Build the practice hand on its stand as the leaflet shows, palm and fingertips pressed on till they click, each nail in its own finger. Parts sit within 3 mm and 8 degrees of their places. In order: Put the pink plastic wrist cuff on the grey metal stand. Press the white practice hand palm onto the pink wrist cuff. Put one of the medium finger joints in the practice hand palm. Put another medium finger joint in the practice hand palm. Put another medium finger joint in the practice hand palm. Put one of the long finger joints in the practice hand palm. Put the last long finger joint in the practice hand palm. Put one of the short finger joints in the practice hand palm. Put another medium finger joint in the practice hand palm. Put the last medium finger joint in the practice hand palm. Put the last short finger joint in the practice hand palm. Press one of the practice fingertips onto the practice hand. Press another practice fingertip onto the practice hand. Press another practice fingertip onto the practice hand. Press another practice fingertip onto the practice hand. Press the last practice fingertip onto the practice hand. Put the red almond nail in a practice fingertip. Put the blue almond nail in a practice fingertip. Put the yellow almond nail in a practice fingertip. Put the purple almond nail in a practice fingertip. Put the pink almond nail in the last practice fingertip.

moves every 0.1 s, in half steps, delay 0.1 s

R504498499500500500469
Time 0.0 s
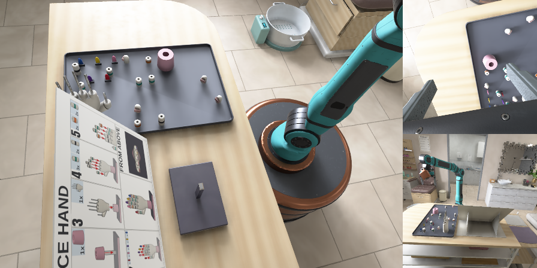C561 R515597426500600500526500403110

R500496496
R497494493
R489510483500506500500
R480536471500514500500
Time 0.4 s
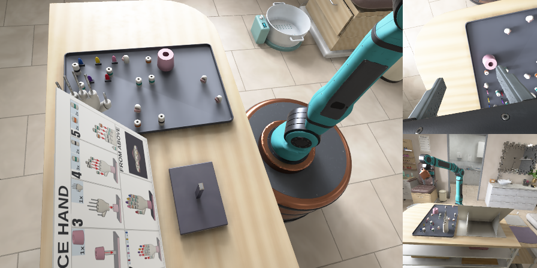C561 R515597425500600500526500403079

R472564459500526500500
R466584451500536500500
R465594447501544502500
R465598447501546502500
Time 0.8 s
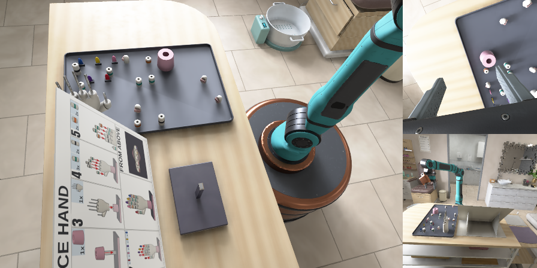C561 R510608419500600500510500401079

R466600451501548502500
R467602453500548500500
R468604456500548500500
R472606461501548502500
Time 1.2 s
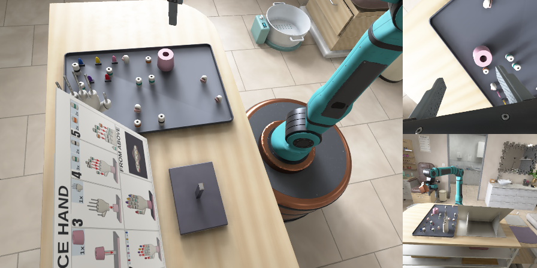C561 R504626410501600501482501402079

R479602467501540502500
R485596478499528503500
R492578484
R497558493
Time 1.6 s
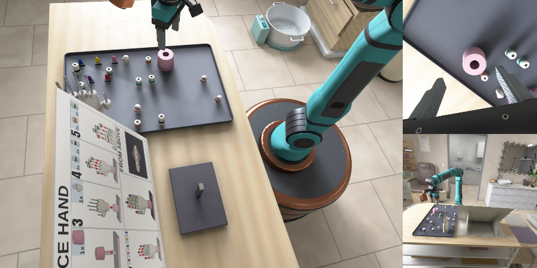C561 R500644405500600500460500408079

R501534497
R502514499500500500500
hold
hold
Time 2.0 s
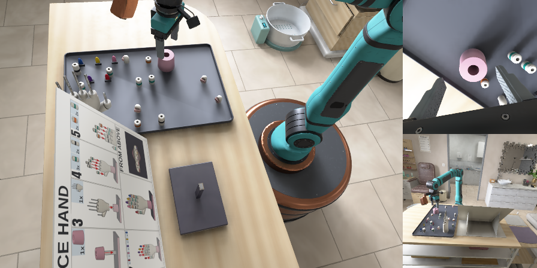C561 R499650405500600500459500409079

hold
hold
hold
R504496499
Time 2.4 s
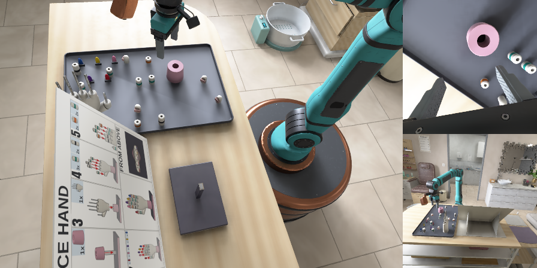C561 R499650405500600500459500409079

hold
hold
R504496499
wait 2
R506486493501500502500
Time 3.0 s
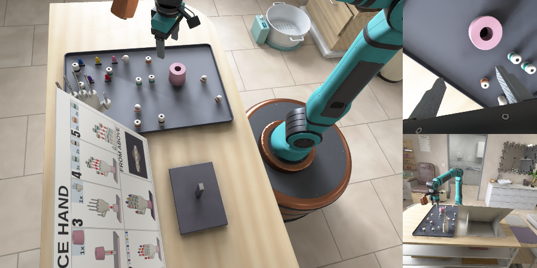C561 R500650404500600500459500409079

R510476486501496502500
R519476467501484502500
R529484453501472502500
R535496440500462500500
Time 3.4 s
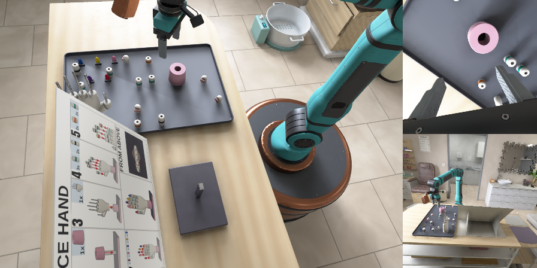C561 R502647400499600500466500406079

R538500436500460500500
R537510441500462500500
R534520449498468501500
R523524465498480501500
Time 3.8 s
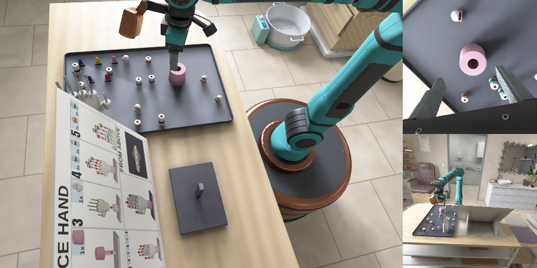C561 R507648391499600501486501401079

R512524481
R503516492
hold
R502500499500500500500
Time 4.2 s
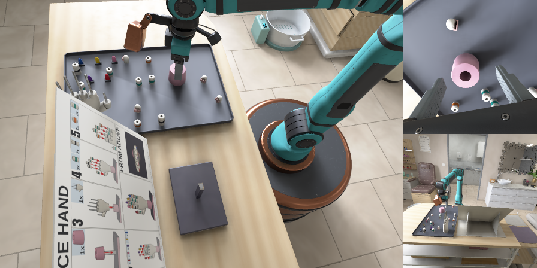C561 R509652388499600500493500400079

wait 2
R497510510
R494524517500498500500
R494540517
R497546510
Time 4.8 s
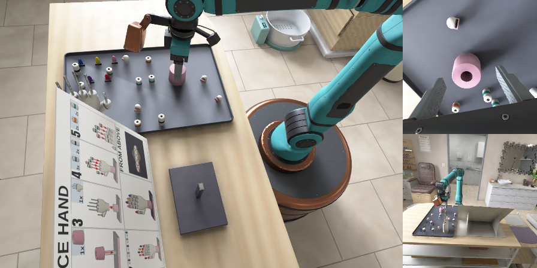C561 R509654389499600500493500400079

R501538504
R504526500
R504512499
hold
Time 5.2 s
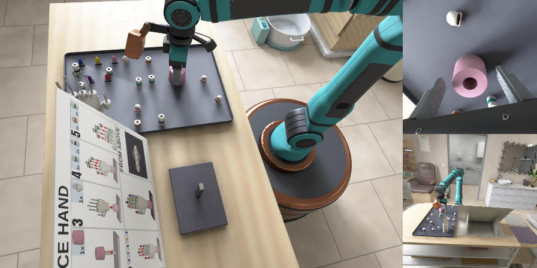C561 R508661390500600500494500400079

hold
R502498499500500500460
hold
hold
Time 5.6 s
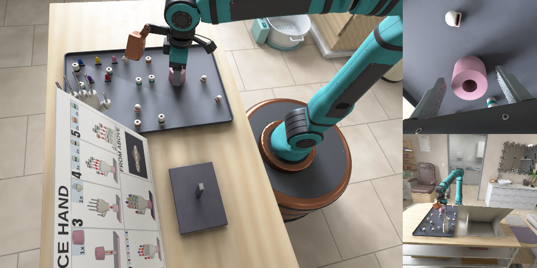C561 R508661390499600500493500400067

hold
R502494499
R501476497
R503454492
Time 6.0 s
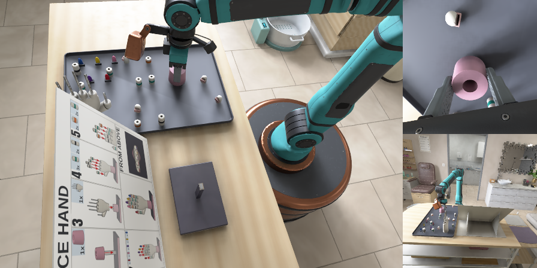C561 R508661390500600500493500400050

R508424471
R516406447
R524404418
R529414397500502500500
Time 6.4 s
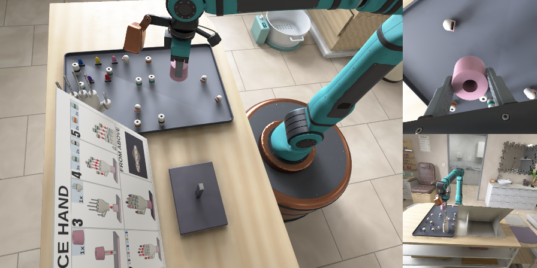C561 R510647383499600501493500400050

R532428383499506498500
R534438376497512499500
R534450371497518499500
R537456368498522501500
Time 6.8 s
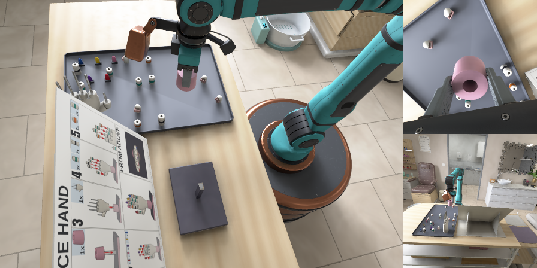C561 R516636362499600501488500401050

R537462366498522501500
R539466365497524499500
R538470364497524499500
R538472364499524498500
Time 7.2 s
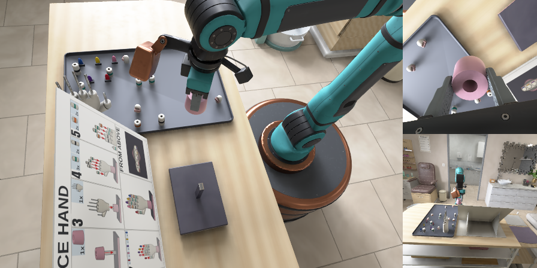C561 R521631342499600500476500403050

R538478364499522498500
R536484369499522498500
R532496381497518499500
R526506400498512501500
